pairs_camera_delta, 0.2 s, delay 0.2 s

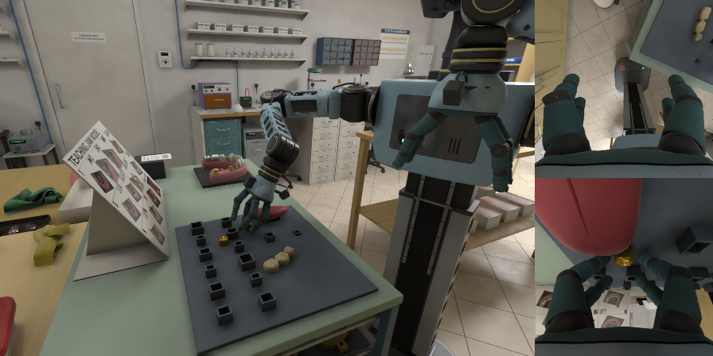R -64 119 736, -47 88 9, 47 33 -82, 34, tips 18 -25 131, 19 25 131, -19 24 131, -19 -25 131. L 275 -17 416, 0 93 37, -69 -27 67, 112, tips 19 66 131, 19 -66 131, -19 -66 131, -19 66 131. Base. Camera 418, 0 -93 -37

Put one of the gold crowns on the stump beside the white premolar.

R: position x=+0 y=-1 z=-1 grip=-29 thumb thumb_x=+0 thumb_y=+8 thumb_z=+0 index index_x=+0 index_y=-6 index_z=+0 middle middle_x=+0 middle_y=-12 middle_z=+0 ring ring_x=+0 ring_y=+12 ring_z=+0 | L: position x=+0 y=+0 z=+0 rotation rx=-0.1 ry=+0.0 rz=+0.0 | base forward=+0 left=+0 turn_left=+0.0
